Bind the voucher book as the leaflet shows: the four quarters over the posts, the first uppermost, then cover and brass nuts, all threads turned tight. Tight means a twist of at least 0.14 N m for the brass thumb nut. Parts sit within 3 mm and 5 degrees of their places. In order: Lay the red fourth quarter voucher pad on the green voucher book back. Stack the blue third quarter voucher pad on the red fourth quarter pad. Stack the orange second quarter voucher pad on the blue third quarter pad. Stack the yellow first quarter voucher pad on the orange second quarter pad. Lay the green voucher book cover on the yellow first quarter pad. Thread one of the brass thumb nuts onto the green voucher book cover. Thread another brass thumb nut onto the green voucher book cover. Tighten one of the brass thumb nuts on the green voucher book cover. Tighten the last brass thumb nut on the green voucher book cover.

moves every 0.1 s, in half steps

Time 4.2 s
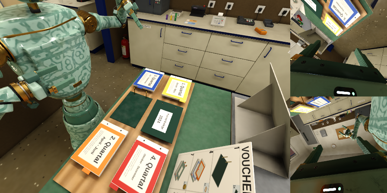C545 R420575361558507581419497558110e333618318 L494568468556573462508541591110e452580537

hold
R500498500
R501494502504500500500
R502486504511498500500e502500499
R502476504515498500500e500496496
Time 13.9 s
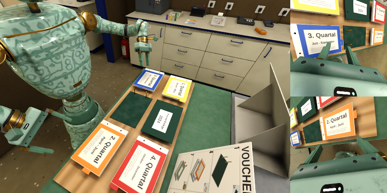C545 R423611312556582514466538414110e324590302 L499611428510582443435462434050e466591521

hold
hold
hold
B504500503
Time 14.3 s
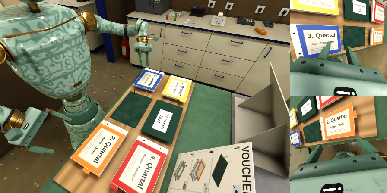C545 R423611312556581514466538414110e324590302 L499610428510581443435462434050e466592521

B509500507
B514499511
B519499515
L499500498 B523499519
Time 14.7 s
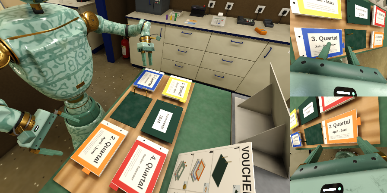C545 R433611310556581516469538413110e333590297 L505610429512581443437462432050e467592521

B526499521
B527499521
B526499520
B525499520
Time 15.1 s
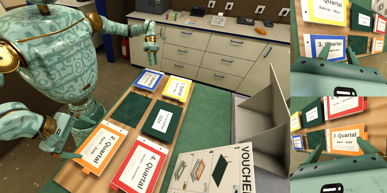C545 R450611308555581519475538411110e351590289 L514611431516581444442462428050e471592521

B521499517
B516500513
B510500508
B505500504
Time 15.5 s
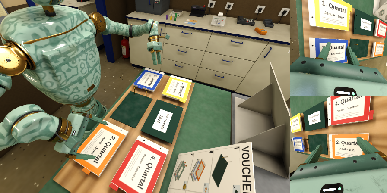C545 R460611308554582521478538410110e362590285 L519611433518581445444462426050e473592521

hold
hold
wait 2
R500498500 L500498500
Re503502495 L498496501e504502501
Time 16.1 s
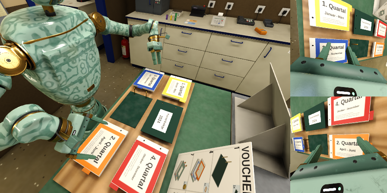C545 R460610308554581521478538410110e363590285 L519610433518581445444462426050e473592521

R498498501e504508493 Le509506502
Re506512492 L500500500e511510503
R500500500e506510492 Le509508502
Re503508495 L500500500
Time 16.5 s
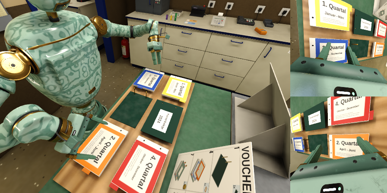C545 R460611308554582521478538410110e364592283 L519611433518581445444462426050e475593521

hold
L498498501
hold
hold
R500500500
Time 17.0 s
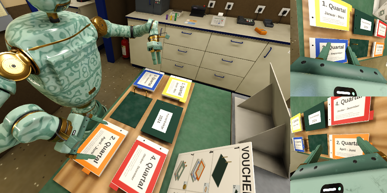C545 R460611308554581521478538410110e364593283 L519610433518581445444462426050e476594521

E496496
E481481
E464464
E460460
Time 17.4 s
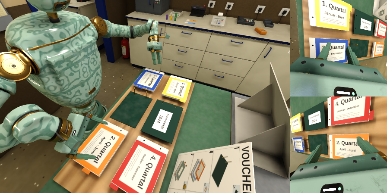C545 R460611308554581521478538410110e364593283 L519610433518581445444462426050e476594521

E471471
hold
hold
hold
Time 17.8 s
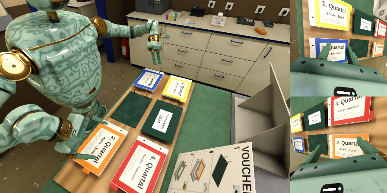C545 R460611308554581521478538410110e364593283 L519610433518581445444462426050e476594521

hold
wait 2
R503500496500500500460 L498502486
R506502490501500502460 L496504469501500502500
R514506482504500503460 L492506442500500504500
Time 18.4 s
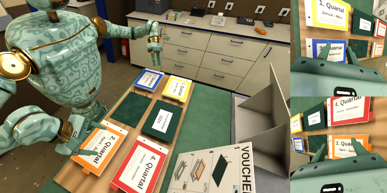C545 R461611306553582522477538410070e365593283 L519611428517582445445462426050e478595519

R522508476504500503473 L489510421500502504500
R524510471504500503500 L488512404500502504500
R526510470504500503500 L488510400500500504500e545534408
R526510470504500503500 L486510396498500505500e540532402
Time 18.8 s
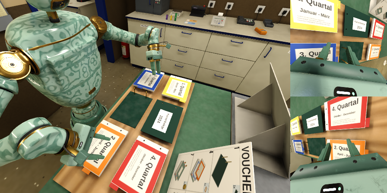C545 R466613300551582525477541412050e370596283 L516613408513582445445460427050e488602502

R526508470504502503500 L486512396498502505500e533524402
R526510470504502503500 L484512397500502504500e529518402
R526510470504500503500 L484512397500502504500e522514401
R526508470504500503500 L487510398498502505500e514512403
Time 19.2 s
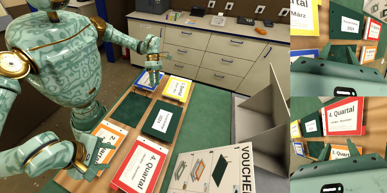C545 R472616293549583527476543413050e377598284 L513616385509583445445458428050e494606480

R526508470 L487510398498500505500e507508402
R526510470502500504500 L485512399500500504500e501504404
R524510471504500503500 L485512399500502504500e497502404
R526510470504502503500 L487512398498502505500
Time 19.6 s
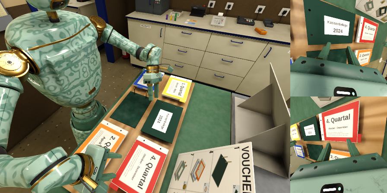C545 R478618287547583530475545414050e385598285 L509618363505584445446456428050e495606459

R526508470504502503500 L487512398498500505500
R526508470504500503500 L487510398498500505500
R526510470502500504500 L487510398498500505500
R526508470502502504500 L486512396498502505500
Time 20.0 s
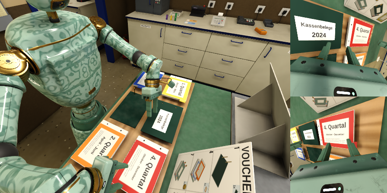C545 R483620280545584532473547416050e393598286 L506621340501584445447454428050e492603439

R526508470504502503500 L487512398498502505500
R524508471 L487510402
R521508475501500502500 L489510412499500503500
R516504482501500502500 L492506437499500503500
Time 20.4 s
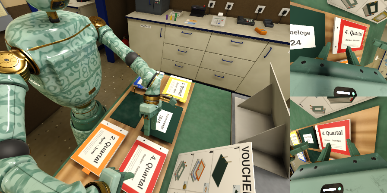C545 R488623274543584534472548417050e402596288 L503623320497584446448453429050e484595419

R510502489 L495504461
R505500496500502500500 L498502481
hold
L501498502498500501500
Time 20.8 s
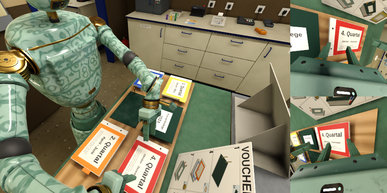C545 R489623273543583534472548417050e404595289 L503623316497584446448452429050e481591414

hold
hold
R498510501 L500510500
R498524501 L497522499
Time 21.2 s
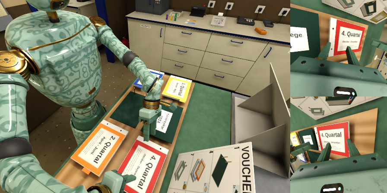C545 R489625273543584534472548417050e404595289 L503625316497584445448452429050e481592414

R501542502 L495538498500502500500
R502550504 L495548498500504500500
R501550506 L494546496
R502538508 L492536493
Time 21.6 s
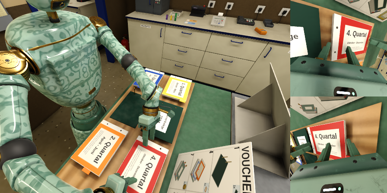C545 R490635274543584534471548417050e404599291 L502634315495584445447452430050e479595413

R503524512 L491520491
R506508513 L493508490
R503502512 L496502491
R503500512 L494500492
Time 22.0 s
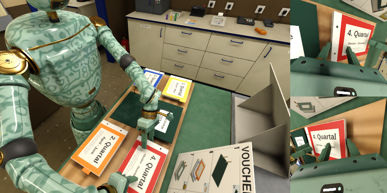C545 R490637275543584533471547417052e404601291 L501636314496584446447452430051e477595411

R505500511
L494498492
hold
hold
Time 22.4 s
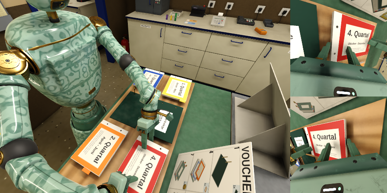C545 R490637275543584532470547417052e403601291 L501636314496585447447453429051e477594411

R505492511 L492492493
R503482512 L493480494
R502460519 L491458500
R499444527 L488442508
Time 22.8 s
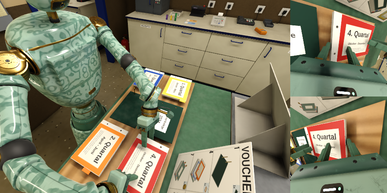C545 R490632276543585532470547417052e403600290 L501632315497585447447454429051e478594412

R497440546 L485438525
R495446564 L481444544
R492464586 L478462566
R488480601e478520501 L474480581
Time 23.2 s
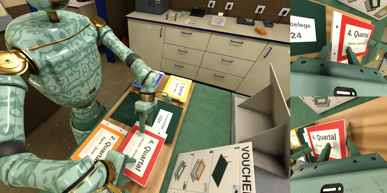C545 R488623289543585531470546416052e399599288 L499622327497585447447454429051e484599422

R486492611506494499500 L472492591
R485494613 L471496593
R486496615 L472496595497500504500
R484498616 L472498595
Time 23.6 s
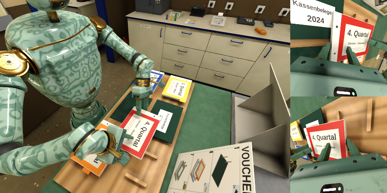C545 R485623310542585532471546416052e395602289 L495622349498584446448453428051e490608441

R484498616505494497500 L472498595
R484498616e510522515 L472498595496502502500
R483496614e517522518 L473496592
R483496614e522520518 L473498592
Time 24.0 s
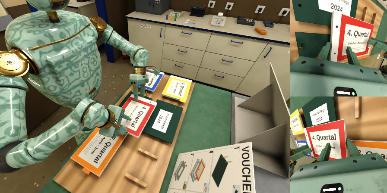C545 R481623332542585532472546416052e396606291 L491622371499584446448453428051e492611462

R484498611506494499500e527518520 L472500591497502504500
R485498609e531518523 L472500586
R486500597e532518525 L476502576
R487502581 L479504559
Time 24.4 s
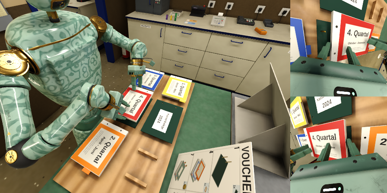C545 R478624351542585532473546415052e402608295 L487623390499585447449453428052e490611481

R491504560 L482504537496502502500
R496502542 L487502519
L488500503
hold
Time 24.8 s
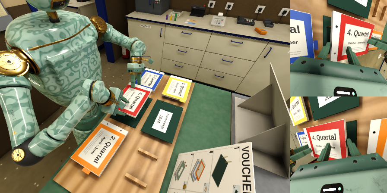C545 R477625356542585533473546415053e404610297 L486624395499585447449454427052e488611489

R500496513
hold
L494498492
hold
R501498515 L495500494495504503500
R501498517504500498500 L495502494493504503500
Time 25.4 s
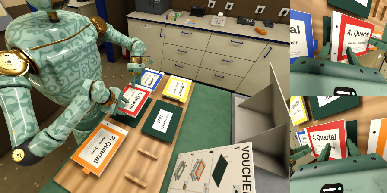C545 R477625356541585533473546415052e404610297 L487624395498585447449454428052e488611489

R501500517504502498500 L495504494493504503500
R501506515 L495508494
R500512513504498500500 L492512493495504503500
R500510513 L491510491
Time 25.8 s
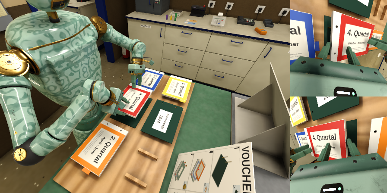C545 R477626357542585531472545415052e404611297 L487626396497584446449452429052e486612491

R500506513 L491506491
L491502491
hold
R502498513
hold
L493498490
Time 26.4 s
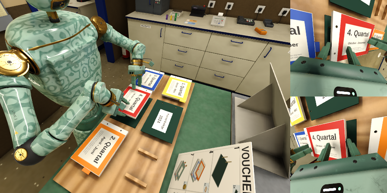C545 R477628357541586531472544415053e404611298 L487628396497584446449452428052e486613491

R502506513 L491506491
R502516513 L491516491
R500530513 L491532491
R500540513 L491542491e467538500
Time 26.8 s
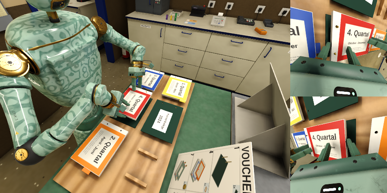C545 R477632357541586531472544415053e402613299 L487632396497584446449452429052e483616492

R502544513 L491544491
R502538513 L492538493
R502526513 L492526493
R500514513 L491516491
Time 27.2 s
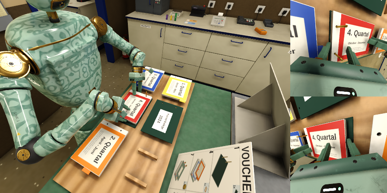C545 R477640356541586531472545415052e399618301 L487640396497584446449452429051e478621493

Re494516512
hold
hold
R501504511 L493502494
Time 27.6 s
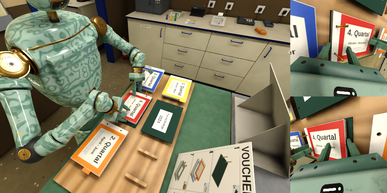C545 R477640356542586531472544415052e399619302 L487640396498584446449452429051e478621493

R500502509 L494500496
R497498504 L496498500
R496492500 L499492503
R495476498504500498500 L500476504
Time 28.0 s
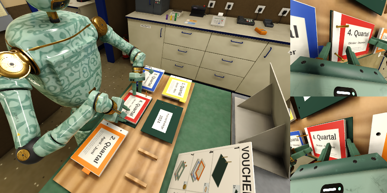C545 R477640356541585533473546415050e398619301 L487640396496583445449451430049e478621493

R496456497 L501458506
R500438500 L503440505
R504430509 L504428509e533462500
R512440525 L510436526e521460517
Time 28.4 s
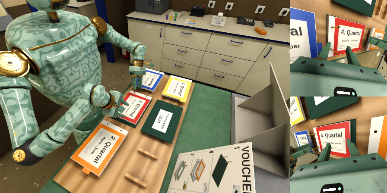C545 R477628357542584533473547416050e403612298 L488628398496583444448450430050e484614494

R520456546 L520454546499500503500e506460541
R530478568500498500500 L531476570500498504500e487464566
R537492582 L538490586e472464582
R539500588502498499500 L539498592502498504500e462462584
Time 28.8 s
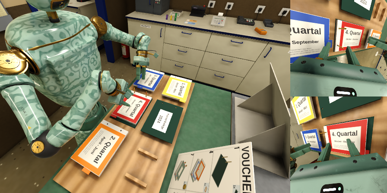C545 R483622370541585534473547416050e417609305 L494622411495583444450450429050e482606507

R538500586 L538500590502498504500e459458577
R538500586 L538498590502498504500e458454571
R540502589501498497500 L539498592502498504500e459450564
R542504589 L542500593502498504500e460448556
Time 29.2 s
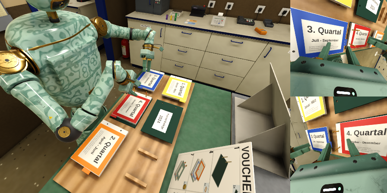C545 R492623389541584535474547416050e430610319 L503622431493583445453449428050e473596523

R539502588502498499500 L541500591502498504500e463448548
R538500584 L537498587502498504500e469456537
R534500577501498497500 L532498578502498504500e474472525
R527502556 L525500557
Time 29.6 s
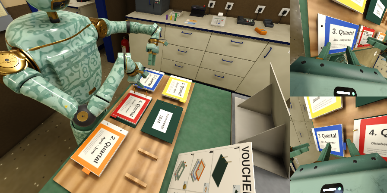C545 R500623407541584536476548416050e439608335 L511622450492583445456448427050e466587531

R516500534 L515500537
R507500514 L506500517501500502500
hold
hold
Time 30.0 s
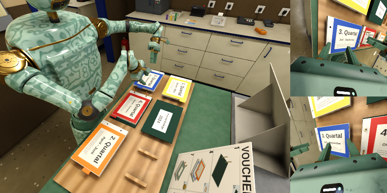C545 R503623412541584536476548416050e441608339 L514622455491583445456447427050e464587532

hold
hold
R500510500 L500512500
R500522500 L502526499
R498540501 L506544499500502500500
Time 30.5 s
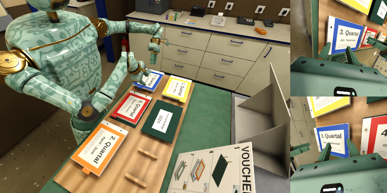C545 R503626412541584536476548416050e440609339 L514625455491583445457447427050e464588531

R498550501500502500500 L506558499
R500548504 L503556496502502499500
R502540508 L501544493e498536486
R503524512 L498526490
